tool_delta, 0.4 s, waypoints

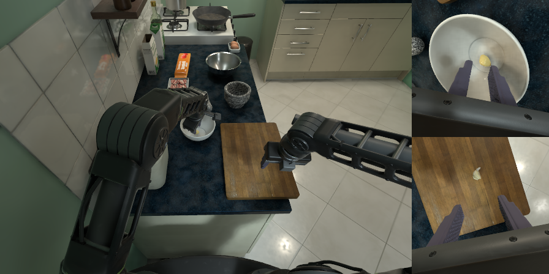R 221 575 377, 2 95 31, 100 0 -9, 60. L -45 654 621, -4 91 41, -47 34 -81, 29. Camera 705, 0 76 66, 100 0 0

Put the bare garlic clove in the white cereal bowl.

R500500500 L492499421499501500527
